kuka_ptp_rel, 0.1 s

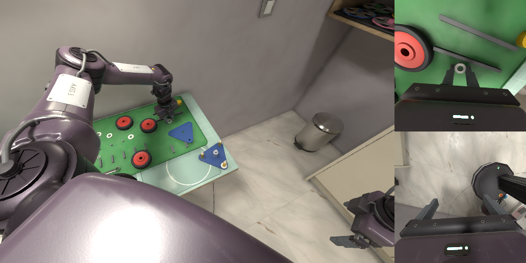R joints 128 68 -137 128 -73 4 69, 365 -290 972, 0 0 -100, -97 25 0, 110. L joints 87 52 -123 66 -56 12 -2, 517 446 816, 0 0 -100, 94 -34 0, 26. Torso joints 770. Base. Head 30 54. Camera 119 37 1471, 51 29 -81, 50 -87 0

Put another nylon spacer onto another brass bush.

R: PTP_REL {A1 0.02, A2 0.08, A3 -0.02, A4 0.04, A5 -0.02, A6 -0.04, A7 -0.03}
L: PTP_REL {A1 1.84, A2 1.08, A3 0.28, A4 1.63, A5 -1.75, A6 -0.40, A7 -0.10}
L: GRIP(0.3)
